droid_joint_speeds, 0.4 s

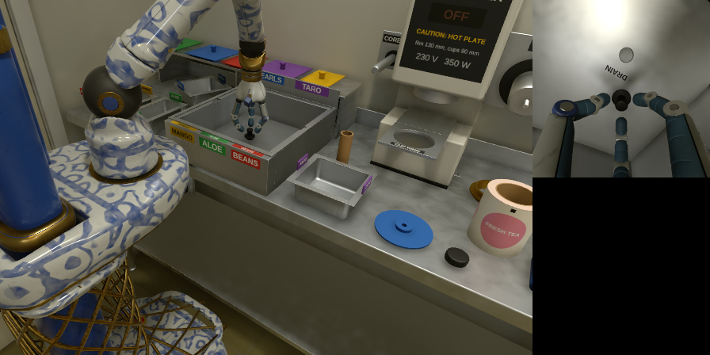R joints 43 40 47 113 -41 45 -63, 478 -44 918, -1 0 -100, -1 100 0, 38, tips 0 -26 147, 23 14 146, -24 14 147. Torso joints 576. Base. Camera -368 -646 1425, 70 44 -56, 56 -83 5

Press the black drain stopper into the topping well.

[-0.04, 0.05, -0.06, 0.01, -0.05, -0.06, 0.04, 0.83, 0.000, 0.014, 0.000, -0.007, -0.003, 0.000, 0.013, -0.005, 0.000, 0.000, 0.000, 0.000, 0.000]
